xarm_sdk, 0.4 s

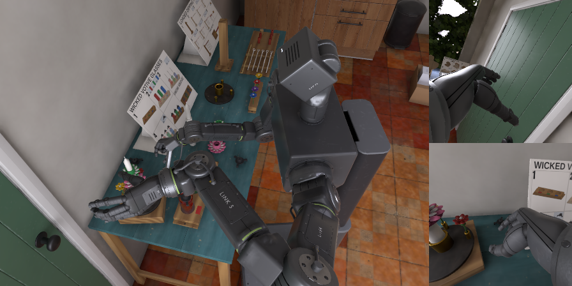R 546 -216 944, 41 43 -81, 71 -70 -1, 22, tips 13 15 104, 13 63 105, 6 36 62, -8 34 55, -18 33 50. L 540 234 1449, 91 -33 -26, -39 -90 -21, 81, tips 13 10 103, 18 -89 104, 3 -89 105, -11 -90 102, -24 -88 86. Base. Camera 298 611 2066, 2 -62 -78, -100 3 -5
right.set_servo_cartesian([546.3, -216.0, 944.0, -179.4, -36.4, 45.0])
right.set_gripper_position(234)
right.move_thumb(12.5, 15.0, 104.3)
right.move_index(12.8, 63.4, 105.3)
right.move_middle(5.6, 36.3, 62.2)
right.move_ring(-8.0, 33.9, 55.5)
right.move_little(-17.8, 32.7, 50.0)
left.set_servo_cartesian([540.1, 234.1, 1449.3, -140.9, -70.5, -60.9])
left.set_gripper_position(850)
left.move_thumb(12.7, 10.3, 103.3)
left.move_index(17.7, -89.0, 104.3)
left.move_middle(3.3, -89.5, 105.3)
left.move_ring(-10.5, -90.1, 102.1)
left.move_little(-23.6, -87.9, 85.7)
base.move(0.0, 0.0, 0.0)

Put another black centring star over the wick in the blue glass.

right.set_servo_cartesian([645.6, -245.7, 915.6, -180.1, -36.0, 32.3])
right.set_gripper_position(235)
right.move_thumb(12.6, 14.9, 104.3)
right.move_middle(5.6, 36.2, 62.3)
right.move_little(-17.4, 32.6, 49.8)
left.set_servo_cartesian([540.6, 234.0, 1449.1, -140.7, -70.4, -61.1])
base.move(0.2, 0.1, 0.0)
